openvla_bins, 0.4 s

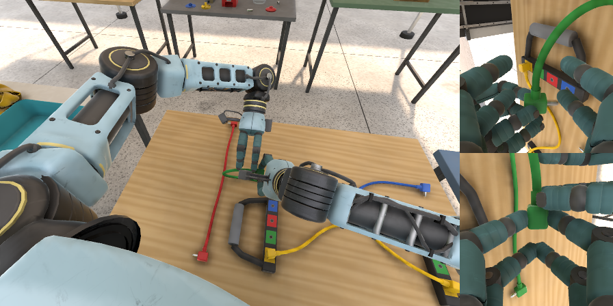R 97 54 527, -9 -3 100, 17 -99 -1, 10, tips 18 -12 129, 19 14 131, -19 4 131, -19 -5 130. L 45 30 541, -13 99 2, 12 -1 99, 42, tips 18 29 131, 19 -29 131, -19 -29 131, -19 29 131. Base. Camera 587, 0 -62 -79

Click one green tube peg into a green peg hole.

150 136 124 120 127 131 0 128 127 129 128 128 128 128 128 128 128 128 128 131 96 129 138 150 129 96 128 128 128 128 128 128 128 128 128 128 128 128 128 128 128
